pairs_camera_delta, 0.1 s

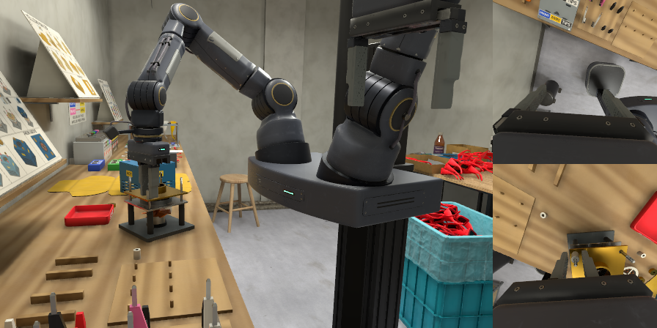R -231 66 873, -2 99 17, -72 -13 68, 27. L 171 -78 428, -2 98 17, -47 -16 87, 110. Base. Camera 337, 2 -98 -17

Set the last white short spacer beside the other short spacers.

R: position x=+0 y=+0 z=+0 grip=-27 | L: position x=+0 y=+0 z=+0 | base forward=+0 left=+0 turn_left=+0.0
